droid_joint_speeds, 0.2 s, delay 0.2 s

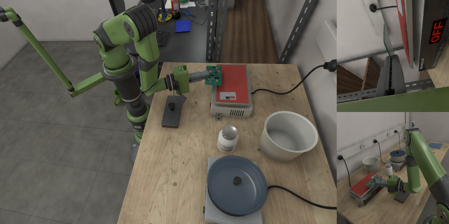R joints -7 57 140 78 123 -147, 338 242 118, 42 91 0, 0 0 -100, 1. Camera 713 -138 616, -54 25 -80, 57 81 -12

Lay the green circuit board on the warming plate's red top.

[-0.02, 0.20, -0.16, -0.02, 0.05, -0.07, 1.00]
